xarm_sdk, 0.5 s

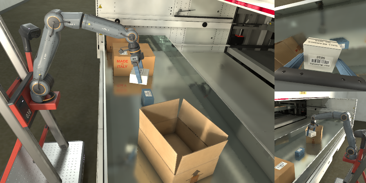R 720 -57 289, 28 -9 -96, 29 96 0, 110. Camera 485 -1262 899, 15 85 -50, 99 -14 7
arm.set_servo_cartesian([720.2, -56.6, 288.8, -179.9, 16.8, 163.1])
arm.set_gripper_position(730)

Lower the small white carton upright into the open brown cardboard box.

arm.set_servo_cartesian([740.5, -183.6, 319.1, -179.7, 17.4, 148.4])
arm.set_gripper_position(631)
